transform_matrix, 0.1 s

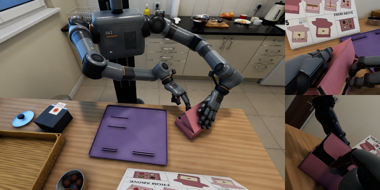R 494 238 918, 37 11 -92, 88 29 39, 96, tips 17 -13 122, 29 102 125, 6 107 125, -13 40 67. L 559 303 928, -31 -44 -84, -88 46 9, 28, tips 57 -104 74, 33 -143 96, 6 -153 101, -22 -144 97. Camera 884 -88 1481, -66 18 -73, 27 96 -1
right matrix: -0.307 0.877 0.370 0.494 0.952 0.285 0.113 0.238 -0.006 0.386 -0.922 0.918; gripper: 0.096; thumb: 0.017 -0.013 0.122; index: 0.029 0.102 0.125; middle: 0.006 0.107 0.125; ring: -0.013 0.040 0.067
left matrix: -0.349 -0.883 -0.315 0.559 -0.771 0.462 -0.438 0.303 0.532 0.090 -0.842 0.928; gripper: 0.028; thumb: 0.057 -0.104 0.074; index: 0.033 -0.143 0.096; middle: 0.006 -0.153 0.101; ring: -0.022 -0.144 0.097

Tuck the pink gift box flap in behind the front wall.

right matrix: -0.310 0.877 0.368 0.494 0.951 0.288 0.114 0.238 -0.006 0.385 -0.923 0.916; index: 0.029 0.106 0.123; middle: 0.006 0.108 0.125
left matrix: -0.427 -0.884 -0.190 0.558 -0.792 0.467 -0.393 0.303 0.436 -0.017 -0.900 0.911; gripper: 0.026; index: 0.033 -0.142 0.097; middle: 0.006 -0.148 0.106
